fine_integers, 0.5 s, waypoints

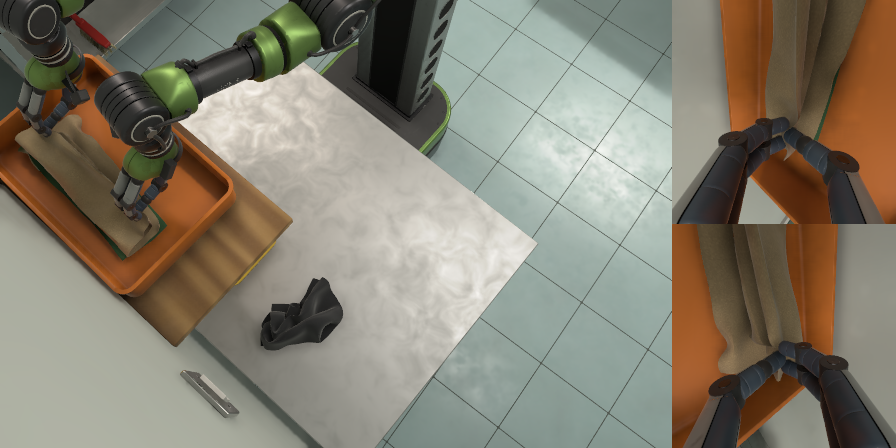R 803 -118 1226, 65 -2 -76, 76 -4 65, 0, tips 0 -7 145, 12 3 147, -12 3 146. L 806 105 1217, 65 -2 -76, -76 3 -65, 0, tips 0 8 145, 12 -3 147, -12 -4 146. Base. Camera 815 556 2141, -21 -19 -96, -66 76 0
80336,-11829,122560,18475,17683,6567,0,0,-689,14463,1152,273,14700,-1152,318,14627,80634,10461,121744,-17817,18477,-6750,0,0,778,14533,1151,-295,14653,-1151,-354,14628,0,0,0

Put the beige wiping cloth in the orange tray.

78060,-11869,120301,18392,17605,6662,0,0,1738,13065,1151,-1758,13593,-1152,-1504,13657,78791,10552,120134,-17757,18414,-6833,0,0,-1686,13102,1151,1668,13607,-1151,1560,13620,1,8,-1
